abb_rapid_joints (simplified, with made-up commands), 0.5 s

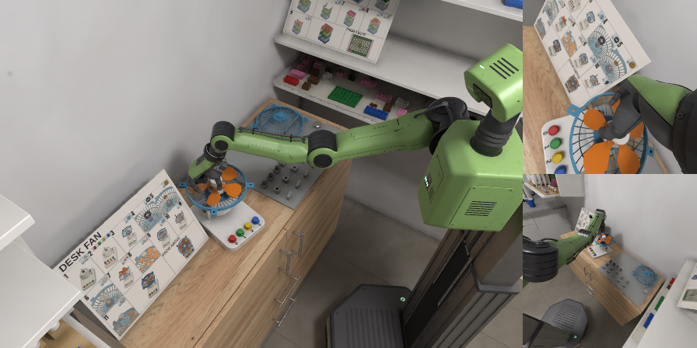R joints 64 -1 39 -80 -1, 728 -139 1001, -23 -1 -97, 97 4 -23, 34, tips 15 13 124, 15 80 126, 7 44 74, -10 40 66. Torso joints 756. Base. Camera 509 719 2041, 4 -67 -74, -100 -7 1
MoveAbsJ [64.3,-1.3,39.1,-79.6,-1.3], v10, fine, tool0;
g_MoveTo 33.6;
Set_thumb [14.7,13.1,124.5];
Set_index [15.0,79.8,125.8];
Set_middle [6.6,43.7,73.7];
Set_ring [-9.7,40.2,66.0];
Set_torso [756.0];
Set_base [0.0,0.0,0.0];

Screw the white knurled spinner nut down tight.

MoveAbsJ [65.0,-2.0,34.4,-75.7,-1.7], v40, fine, tool0;
Set_thumb [14.6,12.5,124.7];
Set_index [15.6,80.2,125.6];
Set_middle [6.7,43.7,73.8];
Set_ring [-9.7,40.2,66.1];
